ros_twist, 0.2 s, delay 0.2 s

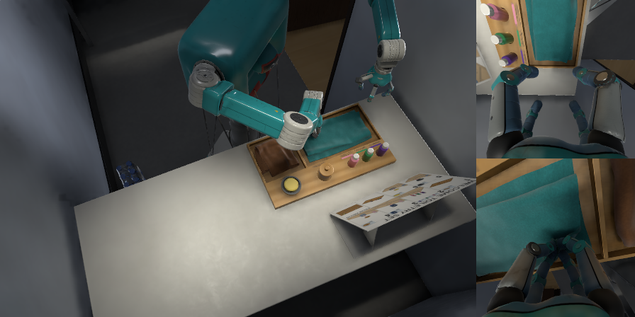R 358 -34 59, 11 -1 -99, -96 24 -11, 7, tips 0 -6 123, 12 0 124, 0 15 123, -5 0 124. L 512 122 250, 0 0 -100, -99 -10 0, 69, tips 0 41 123, 41 0 123, 0 -41 123, -42 0 123. Base. Camera 519 -799 1355, -26 36 -90, 87 48 -6

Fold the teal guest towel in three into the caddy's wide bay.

right_twist: {linear: {x: -0.047, y: -0.010, z: -0.004}, angular: {x: -0.05, y: -0.64, z: -0.08}}
right_gripper: {position: 0.000}
right_thumb: {thumb_x: 0.000, thumb_y: 0.000, thumb_z: 0.000}
right_index: {index_x: 0.000, index_y: 0.000, index_z: 0.000}
right_middle: {middle_x: 0.000, middle_y: 0.000, middle_z: 0.000}
right_ring: {ring_x: 0.000, ring_y: 0.000, ring_z: 0.000}
left_twist: {linear: {x: 0.000, y: 0.000, z: 0.000}, angular: {x: 0.00, y: 0.00, z: 0.00}}
left_gripper: {position: 0.070}
left_thumb: {thumb_x: 0.000, thumb_y: 0.000, thumb_z: 0.000}
left_index: {index_x: 0.000, index_y: 0.000, index_z: 0.000}
left_middle: {middle_x: 0.000, middle_y: 0.000, middle_z: 0.000}
left_ring: {ring_x: 0.000, ring_y: 0.000, ring_z: 0.000}
cmd_vel: {linear: {x: 0.000, y: 0.000}, angular: {z: 0.00}}
